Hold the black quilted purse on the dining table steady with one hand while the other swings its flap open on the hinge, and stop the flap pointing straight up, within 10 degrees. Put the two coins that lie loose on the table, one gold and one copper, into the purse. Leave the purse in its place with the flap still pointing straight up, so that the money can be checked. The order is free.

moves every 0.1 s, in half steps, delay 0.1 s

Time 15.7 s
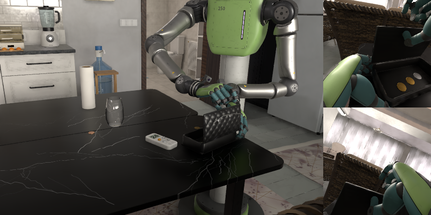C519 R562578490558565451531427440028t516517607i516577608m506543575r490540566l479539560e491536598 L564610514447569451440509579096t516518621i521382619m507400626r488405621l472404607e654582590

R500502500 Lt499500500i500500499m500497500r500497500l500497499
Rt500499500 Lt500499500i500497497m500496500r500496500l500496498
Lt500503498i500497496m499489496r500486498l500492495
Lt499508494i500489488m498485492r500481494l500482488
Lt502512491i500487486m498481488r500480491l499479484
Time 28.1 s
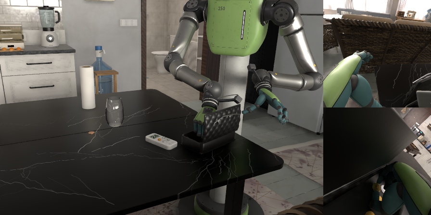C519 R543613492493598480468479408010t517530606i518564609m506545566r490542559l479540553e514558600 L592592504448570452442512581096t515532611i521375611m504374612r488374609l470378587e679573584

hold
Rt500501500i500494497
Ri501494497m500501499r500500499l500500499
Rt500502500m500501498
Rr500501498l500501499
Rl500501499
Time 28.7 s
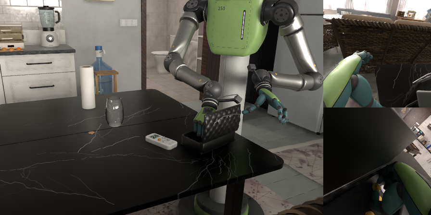C519 R543613492493598480468479408010t517530606i518564608m506544566r490542559l478540553e514558600 L592592504448570452442512581096t515532611i521375611m504374612r488374609l470378587e679573584

Rm500500499
hold
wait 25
Rt502501500
hold
hold
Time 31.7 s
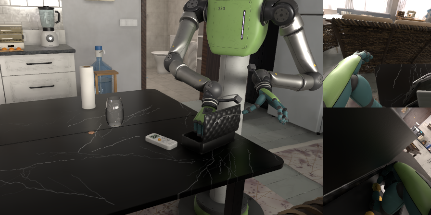C519 R543613492493598480468479408010t517530606i518564608m506545565r490543558l478541552e514558600 L592592504448570452442512581096t515532611i521375611m504374612r488374609l470378587e679573584

R500504500t501501500
R500502500t500501500i500498499
Rt499500500i500501500
R500496502t500499500
R500476502t500497500i500502500
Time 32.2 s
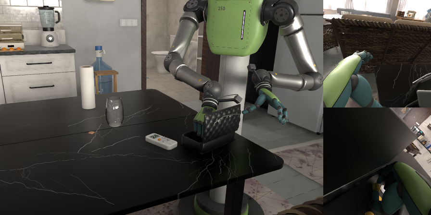C519 R543613492493598480468479408010t517529606i518564608m506545565r490543558l478541552e514558600 L592592504448570452442512581096t515532611i521375611m504374612r488374609l470378587e679573584

R498452500t499495500i499505500m500499502r500500502l500500502
R495430505t499495500i499506499m500499505l501498503e467480497
R486416514m500499507r500497504l500499502
R466418531498498500500t500498500m500500506r500498504l501498503
R449434550498496500500m500500504r500500503l501498503
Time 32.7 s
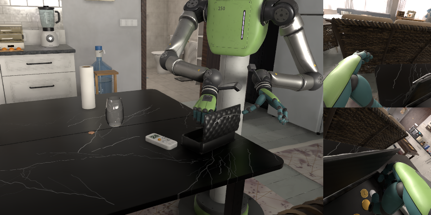C519 R541599494493598480468478408018t516524606i517570608m506543569r490542560l478540555e508554600 L592592504448570452442512581096t515532611i521375611m504374612r488374609l470378587e679573584

R439446562496494501500m500500503r500501503
R435452566496494503500r500500502l500500502e419486567
R435458566496494503500r500500502e425480568
R439460562496494501500e433478567
R451470550496496501500r500499501l500501501
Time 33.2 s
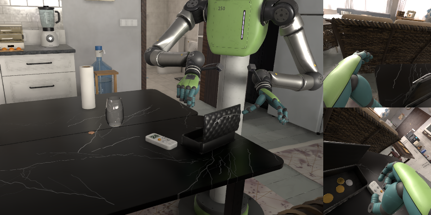C519 R525584510492597476473474407019t517523606i517571607m506543574r490541565l479539558e488551616 L592592504448570452442512581096t515532611i521375611m504374612r488374609l470378587e679573584

R463476536r500499501
R481488519500498500500
hold
hold
hold
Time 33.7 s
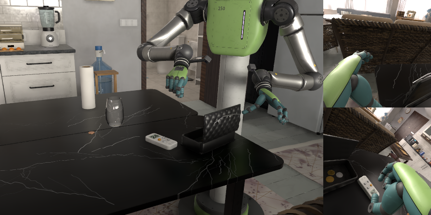C519 R517578518493596474475473407019t517523606i517571607m506543574r490540566l478539559e480548626 L592592504448570452442512581096t515532611i521375611m504374612r488374609l470378587e679573584

R500500500
Ri500500501
Rt513507503i499508504m500500506r500500501
Rt536524501i500529510m498511531r499500517l500499506
Rt548544490i504555501m497553551r496527549l497508530
Rt538557475i507557490m498597529r493578547l487542544
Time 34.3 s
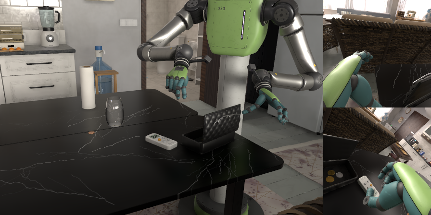C519 R517578518493596474475473407017t540535610i516589616m505546594r490539576l479539563e480548626 L592592504448570452442512581096t515532611i521375611m504374612r488374609l470378587e679573584

Rt509559466i508542481m500598495r493598517l481574526
Rt491542472i507519486r496575487l483573498
Rt494519483i504504496m501513491l493540487
Rt494503500i503495504m500492507r500510492l500511492
Rt495492512i502486513m500451522r501479513l501496503
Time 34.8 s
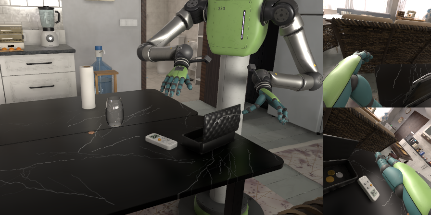C519 R517578518493596474475473407028t562602572i526640600m504648607r483639603l459617592e480548626 L592592504448570452442512581096t515532611i521375611m504374612r488374609l470378587e679573584

Rt486485519i503481515m501406498r505423512l507459513
Rt477481517i502479514m501406457r507399474l515425492
Rt478485510m500441441r506426445l516429461
Rt484491503i500491505m500484459r503472445l516463454
Rt492497500i500493503l506495470
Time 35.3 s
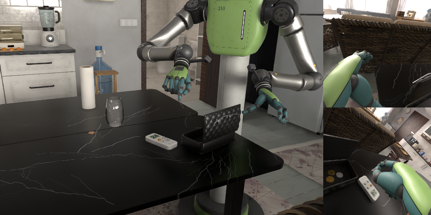C519 R517578518493596474475473407000t537581594i529615619m505540575r490537574l477538575e480548626 L592592504448570452442512581096t515532611i521375611m504374612r488374609l470378587e679573584

Rt498497502m500500494l500501490
R496500501t500498501i500497501m500501495l500501495
R476498504
R451494508500498500500t500499499
R425492513498496500500
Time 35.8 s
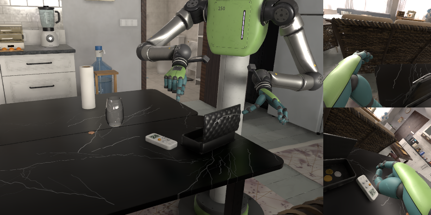C519 R514578519493596474475473407000t533578595i529610621m505540564r490537559l478538555e479548627 L592592504448570452442512581096t515532611i521375611m504374612r488374609l470378587e679573584

R409490516498496500500e459464549
R399490517498496500500e457456551
R396488518
R394488518500496500500
R392488519500496500500
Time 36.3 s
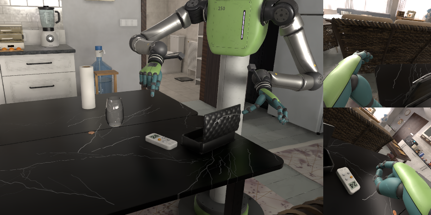C519 R488575523493596472479472407000t533578594i529610621m505540564r490537559l478538555e469538639 L592592504448570452442512581096t515532611i521375611m504374612r488374609l470378587e679573584

R394490518498496500500
R396496520500496500500
R398502522504496497500
R396506524504494497500e482456517
R399508526506494499500
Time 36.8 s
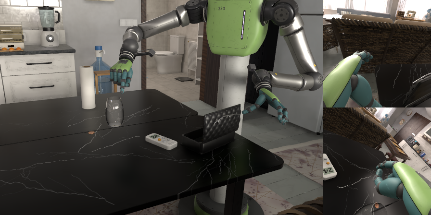C519 R460574529495596473482473405000t533578594i529610621m505540564r490537559l478538555e462528649 L592592504448570452442512581096t515532611i521375611m504374612r488374609l470378587e679573584

R397510528508496499500
R397514528508496499500
R401522525508496499500
R420544518510496498500
R443568511512496500500
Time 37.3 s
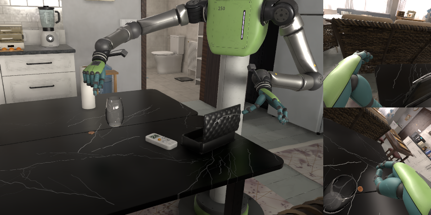C519 R432579536498598480486480403000t533578594i529610621m505540564r490537559l478538555e460522649 L592592504448570452442512581096t515532611i521375611m504374612r488374609l470378587e679573584

R472586500510498500500
R495592495508500501500
R507586493508500501500
R505570493504502499500
R503556493502502500500e516520473
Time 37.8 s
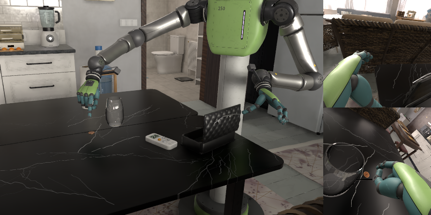C519 R427601536499599489487489401000t533578594i529610621m505540564r490537559l478538555e465531638 L592592504448570452442512581096t515532611i521375611m504374612r488374609l470378587e679573584

R503542495502502502500
R502522498
hold
hold
hold
R500500500
